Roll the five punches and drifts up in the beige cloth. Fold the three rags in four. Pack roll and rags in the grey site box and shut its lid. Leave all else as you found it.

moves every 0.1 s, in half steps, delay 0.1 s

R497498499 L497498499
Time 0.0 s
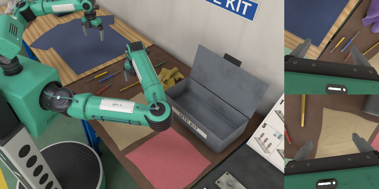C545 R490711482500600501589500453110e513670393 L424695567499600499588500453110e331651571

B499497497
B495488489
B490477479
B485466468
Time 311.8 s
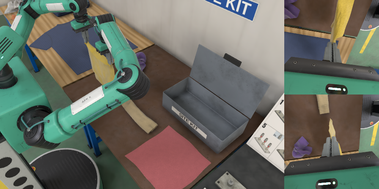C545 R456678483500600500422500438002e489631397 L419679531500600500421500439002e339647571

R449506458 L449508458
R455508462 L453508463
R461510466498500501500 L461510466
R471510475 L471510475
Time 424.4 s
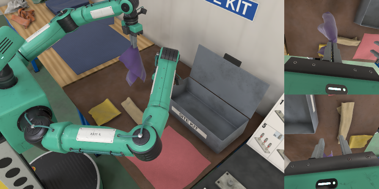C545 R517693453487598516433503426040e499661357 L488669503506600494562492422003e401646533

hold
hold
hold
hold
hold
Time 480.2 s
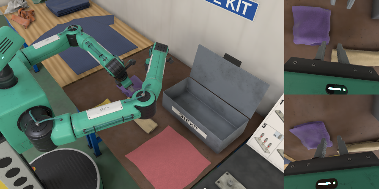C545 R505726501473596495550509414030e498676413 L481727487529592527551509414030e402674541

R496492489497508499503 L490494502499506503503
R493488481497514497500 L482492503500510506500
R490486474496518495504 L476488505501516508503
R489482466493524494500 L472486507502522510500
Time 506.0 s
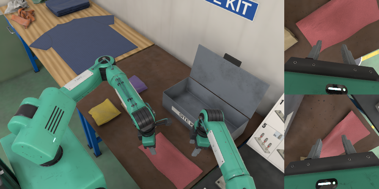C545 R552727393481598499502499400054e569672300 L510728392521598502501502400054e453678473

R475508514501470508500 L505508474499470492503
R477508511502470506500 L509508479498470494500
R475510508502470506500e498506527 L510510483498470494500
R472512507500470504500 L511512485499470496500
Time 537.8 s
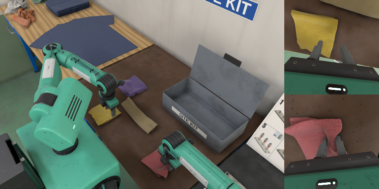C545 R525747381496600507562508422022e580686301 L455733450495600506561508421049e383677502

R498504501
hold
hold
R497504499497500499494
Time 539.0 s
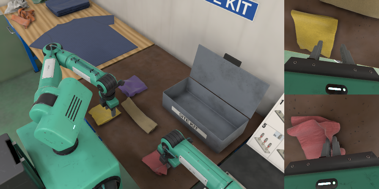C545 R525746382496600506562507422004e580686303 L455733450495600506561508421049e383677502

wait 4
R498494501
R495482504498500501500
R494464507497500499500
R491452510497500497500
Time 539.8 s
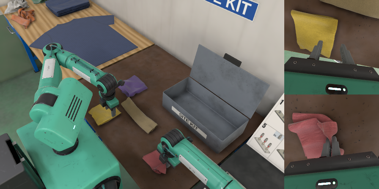C545 R524745383496600506562507422004e580685304 L455733450495600506561508421049e383677502

R489446511
R490444513497500499500
R492446512497500499500
R491452514497500499500
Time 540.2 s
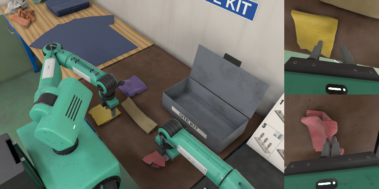C545 R522732386497600503562504421004e580677311 L455733450495600507561508421049e383677502

R492450518497500499500
R495448519497500499500
R496448523497500499500
R496450523e490462530
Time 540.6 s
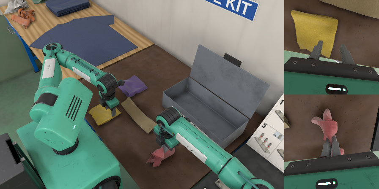C545 R521722390498600501562502421004e580672316 L455733450495600506561508421049e383677502

R497454520499500498500e491466525
R498460518499500498500
R499470513
R499482509
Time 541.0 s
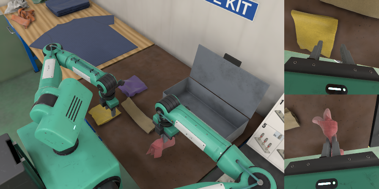C545 R520712395499600500561500421004e578665322 L455733450495600506561508421049e383677502

R499490503
R499496498
hold
hold
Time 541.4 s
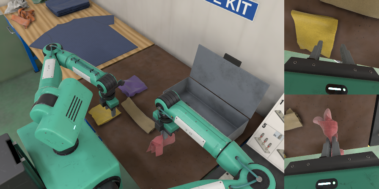C545 R520710396499600500562500421004e578664323 L455733450495600506561508421049e383677502

hold
hold
hold
R500500496
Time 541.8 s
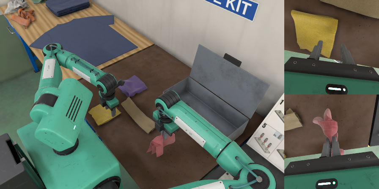C545 R520710396499600500562500421004e578664323 L455733450495600506561508421049e383677502

hold
hold
R499498498499500498500
hold
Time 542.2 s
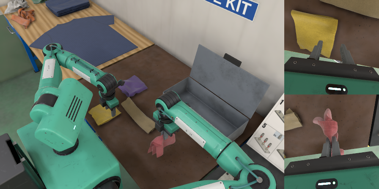C545 R521710396499600500562501421004e578664323 L455733450495600506561508421049e383677502

hold
hold
hold
hold
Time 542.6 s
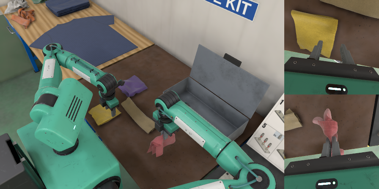C545 R521710396500600500562500421004e578664323 L455733450495600506561508421049e383677502

hold
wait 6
R502492506
R508482514
R515468526503500501500
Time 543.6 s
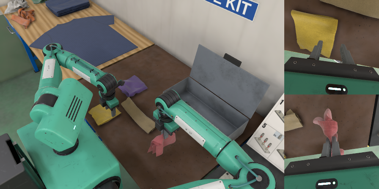C545 R521709397500600500562500421004e578664324 L455733450495600506561508421049e383677502

R522460539
R528454549
R530450555502500499500
R531454557503500501500
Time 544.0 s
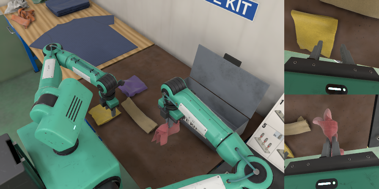C545 R527700407499600500562501421004e576661328 L455733450495600506561508421049e383677502

R534458558503500501500e486480531
R535468557
R535476557504500499500
R536484559504500500500
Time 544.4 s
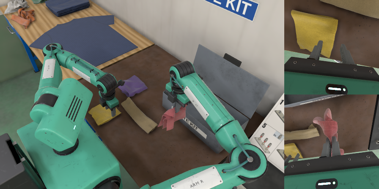C545 R535691422498600502561503421004e573656337 L455733450495600506561508421049e383677502

R538486558
R541490561503500501500
R544490562
R541492561504500500500
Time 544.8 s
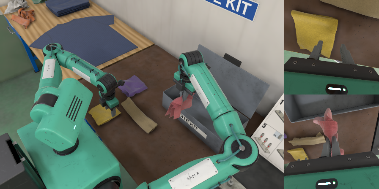C545 R543689434497600503562505421004e570656344 L455733450495600506561508421049e383677502

R541492559
R537496556504500500500
R535500555
R537506556503500501500
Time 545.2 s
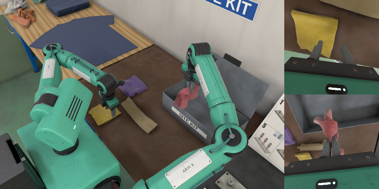C545 R552688448496600505562507421004e565656353 L455733450495600506561508421049e383677502

R537508556504500500500
R534510553504500500500
R531512546
R522510534
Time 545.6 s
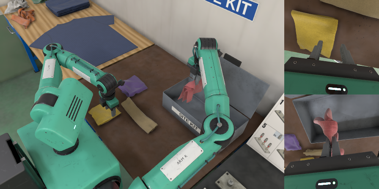C545 R561690460494600507562509422004e559658364 L455733450495600506561508421049e383677502

R514506520503502501500
R507502508
R502498499502500499500
hold
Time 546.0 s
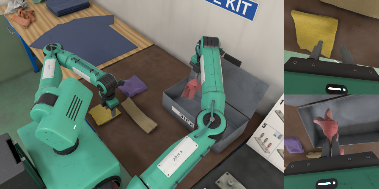C545 R564692465494600508561510421004e554659370 L455733450495600506561508421049e383677502

hold
hold
hold
hold
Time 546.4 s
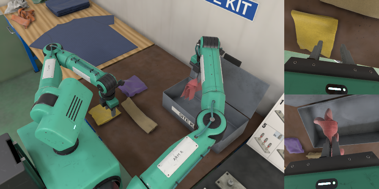C545 R564692465494600508561510421004e554658370 L455733450495600506561508421049e383677502

hold
R499496498
hold
hold
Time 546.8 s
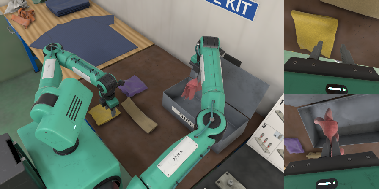C545 R564691465494600508561510421004e554658370 L455733450495600506561508421049e383677502

hold
hold
R498506501
R495514509
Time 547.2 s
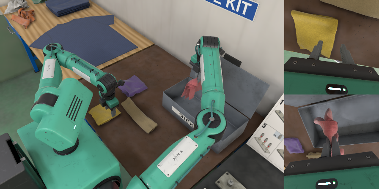C545 R564691465494600508561510421004e554658370 L455733450495600506561508421049e383677502

R492524518
R491532525
R491540525
R492546523503498501500
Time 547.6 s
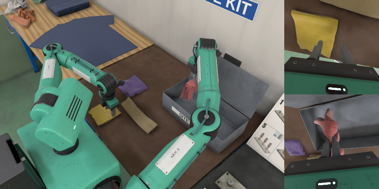C545 R562699471494600508561510421004e550662376 L455733450495600506561508421049e383677502

R495546515
R497546508
R498548501
R499550496
